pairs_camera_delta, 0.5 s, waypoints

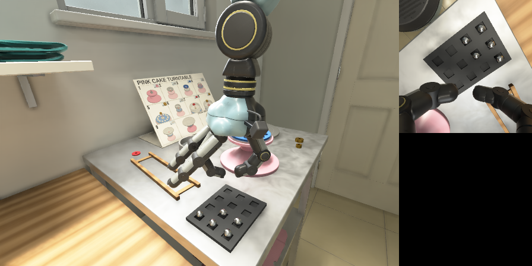R 67 93 407, -4 94 35, -99 2 -15, 20, tips 0 -23 158, 30 124 158, 0 20 160, -30 124 157. Base. Camera 315, -4 -93 -35

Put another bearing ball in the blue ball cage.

position x=-17 y=+63 z=-20 rotation rx=-0.1 ry=-0.2 rz=+0.4 grip=+1 thumb thumb_x=+0 thumb_y=+0 thumb_z=+0 index index_x=+0 index_y=+0 index_z=-1 middle middle_x=+0 middle_y=+0 middle_z=+0 ring ring_x=+0 ring_y=+0 ring_z=+0 | base forward=+0 left=+0 turn_left=+0.0
